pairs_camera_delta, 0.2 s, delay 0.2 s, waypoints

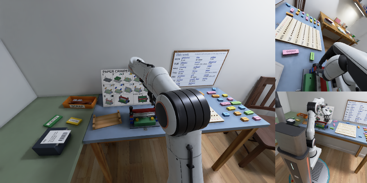R 125 84 715, 0 85 53, 93 19 -30, 8, tips 21 46 177, 22 87 178, 10 64 89, -14 61 80, -31 59 72. Base. Camera 577, 0 -84 -54

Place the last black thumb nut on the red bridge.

position x=+0 y=+4 z=+3 rotation rx=+0.6 ry=-0.7 rz=+0.2 grip=-8 thumb thumb_x=+1 thumb_y=+12 thumb_z=-3 index index_x=+2 index_y=-11 index_z=-3 middle middle_x=+0 middle_y=-1 middle_z=+1 ring ring_x=+0 ring_y=+0 ring_z=-1 little little_x=+1 little_y=+0 little_z=+1 | base forward=+0 left=+0 turn_left=+0.0
